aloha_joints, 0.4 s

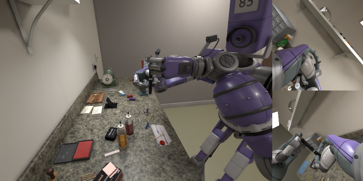R joints 80 33 -29 110 68 -55 81, 553 -3 332, 1 97 -25, 100 0 3, 2, tips 19 34 106, 20 56 107, 7 46 63, -10 44 56. L joints 89 23 -39 122 20 -71 128, 555 -26 420, 46 -89 -2, -89 -46 -4, 0, tips 18 -37 105, 22 -54 108, 7 -43 65, -10 -41 57. Torso joints 446. Camera 746 355 503, -32 -85 -41, -93 37 -4
[1.560, 0.404, -0.674, 2.130, 0.344, -1.237, 2.242, 0.00, 0.018, -0.037, 0.105, 0.022, -0.054, 0.108, 0.007, -0.043, 0.065, -0.010, -0.041, 0.057, 1.397, 0.575, -0.514, 1.918, 1.192, -0.955, 1.405, 0.02, 0.019, 0.034, 0.106, 0.020, 0.056, 0.107, 0.007, 0.046, 0.063, -0.010, 0.044, 0.056, 0.446]

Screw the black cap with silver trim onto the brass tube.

[1.606, 0.569, -0.649, 1.838, 1.304, -0.754, 1.561, 0.00, 0.019, -0.046, 0.101, 0.021, -0.044, 0.101, 0.007, -0.044, 0.064, -0.010, -0.042, 0.056, 1.400, 0.574, -0.514, 1.917, 1.193, -0.956, 1.405, 0.00, 0.019, 0.042, 0.103, 0.021, 0.048, 0.103, 0.007, 0.046, 0.063, -0.010, 0.044, 0.056, 0.446]
